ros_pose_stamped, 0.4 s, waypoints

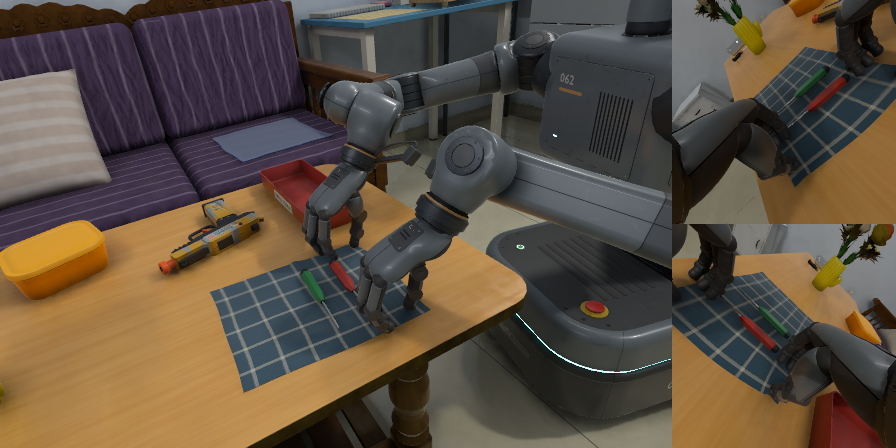R 610 27 467, 1 1 -100, 95 33 1, 31, tips 16 20 124, 25 68 125, 6 68 124, -14 66 121. L 579 200 467, -1 -1 -100, -100 -5 1, 27, tips 17 -25 124, 25 -69 125, 6 -68 125, -14 -68 121. Base. Camera 719 625 862, -15 -85 -50, -96 24 -11
right_pose: {position: {x: 0.6097, y: 0.0269, z: 0.4667}, orientation: {x: 0.581, y: 0.814, z: 0.004, w: 0.000}}
right_gripper: {position: 0.0311}
right_thumb: {thumb_x: 0.0160, thumb_y: 0.0201, thumb_z: 0.1239}
right_index: {index_x: 0.0254, index_y: 0.0678, index_z: 0.1246}
right_middle: {middle_x: 0.0056, middle_y: 0.0675, middle_z: 0.1244}
right_ring: {ring_x: -0.0143, ring_y: 0.0663, ring_z: 0.1213}
left_pose: {position: {x: 0.5786, y: 0.2001, z: 0.4667}, orientation: {x: 0.724, y: -0.690, z: 0.000, w: 0.005}}
left_gripper: {position: 0.0268}
left_thumb: {thumb_x: 0.0172, thumb_y: -0.0248, thumb_z: 0.1236}
left_index: {index_x: 0.0255, index_y: -0.0687, index_z: 0.1249}
left_middle: {middle_x: 0.0056, middle_y: -0.0676, middle_z: 0.1246}
left_ring: {ring_x: -0.0144, ring_y: -0.0678, ring_z: 0.1211}
base: {forward: 0.0000, left: 0.0000, turn_left: 0.000}

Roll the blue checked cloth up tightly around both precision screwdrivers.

right_pose: {position: {x: 0.6162, y: 0.0298, z: 0.4617}, orientation: {x: 0.581, y: 0.814, z: 0.007, w: 0.004}}
right_gripper: {position: 0.0153}
right_thumb: {thumb_x: 0.0171, thumb_y: 0.0288, thumb_z: 0.1236}
right_index: {index_x: 0.0251, index_y: 0.0597, index_z: 0.1247}
right_middle: {middle_x: 0.0056, middle_y: 0.0594, middle_z: 0.1245}
right_ring: {ring_x: -0.0130, ring_y: 0.0566, ring_z: 0.1214}
left_pose: {position: {x: 0.5846, y: 0.1993, z: 0.4615}, orientation: {x: 0.724, y: -0.690, z: 0.000, w: 0.005}}
left_gripper: {position: 0.0128}
left_thumb: {thumb_x: 0.0172, thumb_y: -0.0311, thumb_z: 0.1236}
left_index: {index_x: 0.0242, index_y: -0.0595, index_z: 0.1249}
left_middle: {middle_x: 0.0056, middle_y: -0.0595, middle_z: 0.1245}
left_ring: {ring_x: -0.0142, ring_y: -0.0598, ring_z: 0.1212}
